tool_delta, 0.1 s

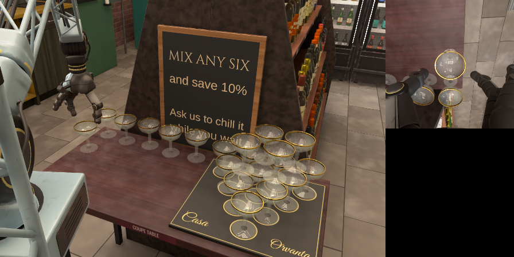R -408 581 1163, 0 100 0, -88 1 48, 100, tips 0 -63 176, 30 124 157, 0 61 178, -30 124 157. Base. Camera 721, 1 48 88, 100 -2 0

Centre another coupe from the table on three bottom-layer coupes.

R500503501499499500501t500500500i500500500m500500500r500500500 B500500500
